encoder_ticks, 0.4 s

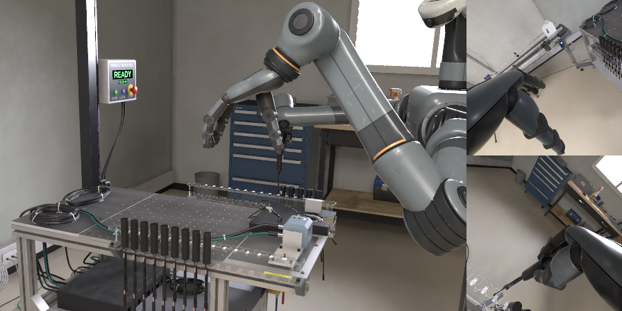R joints 23 80 -26 86 45 -91 100, 524 -642 191, 1 -2 -100, -2 -100 2, 18, tips 17 28 123, 25 62 125, 6 62 124, -14 43 56. L joints 14 69 29 127 75 -105 30, 462 393 414, 0 0 -100, -100 0 0, 96, tips 17 13 122, 29 -106 123, 6 -107 125, -18 -107 121. Torso joints 711. Base. Camera 299 1212 570, 21 -95 -21, -97 -22 3
2307,2958,1747,3029,2558,1014,3187,18,17,28,123,25,62,125,6,62,124,-14,43,56,2206,2837,2375,3498,2901,853,2385,96,17,13,122,29,-106,123,6,-107,125,-18,-107,121,711,0,0,2048

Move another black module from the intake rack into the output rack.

2314,2855,1660,2944,2487,1063,3288,2,20,48,117,24,50,121,6,53,121,-13,42,57,2205,2836,2376,3499,2901,853,2385,96,17,13,122,29,-106,123,6,-107,125,-18,-107,121,711,0,0,2048
